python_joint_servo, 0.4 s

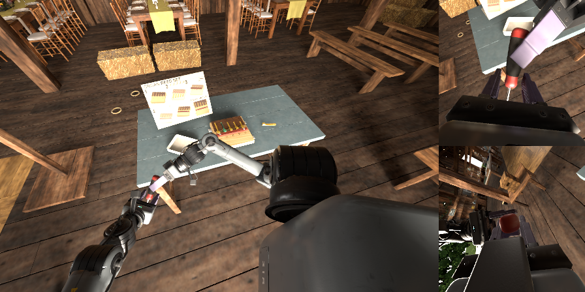R joints -9 23 24 112 -68 -5 85, 476 -275 212, 68 65 -34, 21 -61 -76, 32. L joints 83 2 -113 80 -15 -3 -113, 491 -239 185, 17 -76 -63, -96 3 -29, 44. Torso joints 544. Head -80 53. Camera 173 -73 819, 11 -59 -80, -98 -18 0
right.servo_j([-0.164, 0.409, 0.423, 1.952, -1.189, -0.087, 1.481])
right.gripper.move(0.032)
left.servo_j([1.454, 0.028, -1.980, 1.401, -0.260, -0.056, -1.972])
left.gripper.move(0.044)
torso.move(0.544)
head.move(-1.394, 0.927)

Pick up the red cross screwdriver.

right.servo_j([-0.164, 0.409, 0.424, 1.951, -1.189, -0.085, 1.481])
right.gripper.move(0.000)
left.servo_j([1.449, 0.018, -1.981, 1.389, -0.259, -0.056, -1.974])
